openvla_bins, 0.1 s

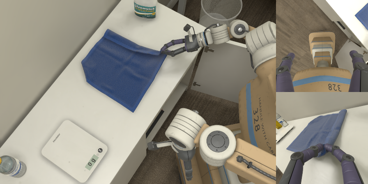R 110 -173 1349, -91 23 34, 10 -67 73, 0, tips 0 -4 145, 0 12 147. L 122 160 885, 10 35 93, -20 -91 37, 126, tips 0 75 146, 0 -74 147. Camera 1996, -3 -37 -93

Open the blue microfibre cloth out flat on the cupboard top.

133 129 136 127 129 128 0 128 128 128 128 128 128 128 128 128 128 128 128 255 128 128 128 128 128 128
